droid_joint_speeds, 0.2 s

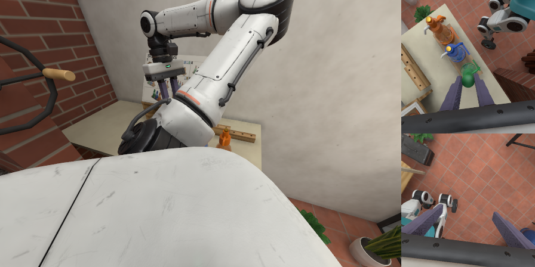R joints 18 109 14 129 -55 102 -138, 264 -352 298, 0 0 -100, 0 -100 0, 128. L joints 128 24 66 108 54 94 -14, 75 563 282, 9 -14 -99, -83 -56 0, 30. Torso joints 312. Base. Head 79 38. Camera 87 85 533, 15 77 -62, 98 -19 0

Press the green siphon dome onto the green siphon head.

[-0.01, 0.01, 0.00, 0.00, 0.00, -0.01, 0.00, 0.00, 0.00, 0.00, 0.00, 0.00, 0.00, 0.00, 0.00, 0.86, 0.000, 0.000, 0.000, 0.00, 0.00, 0.00]
